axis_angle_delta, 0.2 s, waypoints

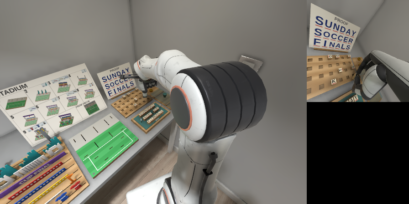R 623 -72 92, 0 -1 -100, 92 -38 0, 3, tips 25 50 155, 26 83 157, 9 64 89, -14 61 79, -31 59 72. Camera 17 125 637, 66 -27 -70, -38 -92 0

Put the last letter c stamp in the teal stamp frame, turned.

position: -2.4 0.0 0.1; rotation: 0.06 0.00 1.00 8.5; gripper: 0.0; thumb: 0.1 0.6 -0.3; index: 0.1 -0.5 -0.2; middle: 0.0 0.0 0.0; ring: 0.0 0.0 0.0; little: 0.1 0.0 0.0
